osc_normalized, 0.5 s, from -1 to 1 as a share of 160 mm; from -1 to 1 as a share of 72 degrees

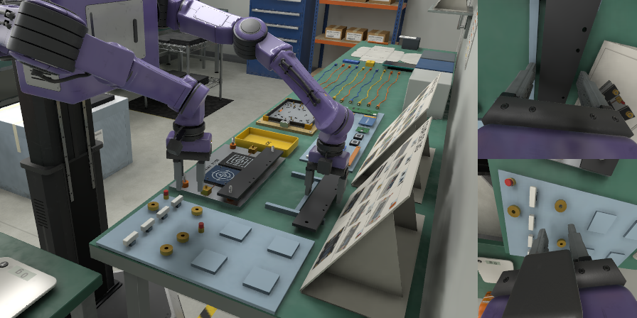R 381 -88 105, 1 0 -100, 92 39 1, 38. L 638 163 27, 1 0 -100, 100 0 1, 74. Base. Camera 846 -834 597, -38 82 -44, 90 44 4

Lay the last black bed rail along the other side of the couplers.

[0.000, 0.000, 0.000, 0.000, 0.000, 0.000, 0.19, -0.002, 0.001, 0.095, 0.000, 0.000, 0.000, 0.01, 0.000, 0.000, 0.000]
